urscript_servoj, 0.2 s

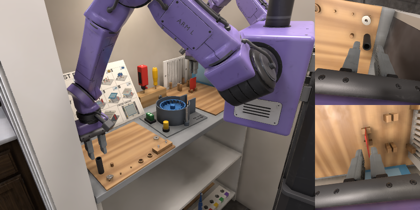R joints 143 14 -19 98 13 -49 94, 489 -432 139, 1 -1 -100, 97 -26 1, 17. L joints 145 23 -6 109 -16 -40 -4, 461 364 99, 1 0 -100, 30 95 0, 32. Torso joints 803. Base. Camera -16 702 522, 51 -74 -44, -84 -55 -5
servoj([2.4906, 0.2520, -0.3340, 1.7024, 0.2348, -0.8586, 1.6321]) # right
rq_move(210) # right
servoj([2.5238, 0.3947, -0.1129, 1.9037, -0.2720, -0.6944, -0.0720]) # left
rq_move(169) # left
set_torso([0.803])
set_base([0.000, 0.000, 0.0000])

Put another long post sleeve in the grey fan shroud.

servoj([2.4920, 0.2510, -0.3343, 1.7043, 0.2344, -0.8572, 1.6320]) # right
servoj([2.5247, 0.3941, -0.1148, 1.9051, -0.2691, -0.6982, -0.0704]) # left
set_base([0.000, 0.000, 0.0003])
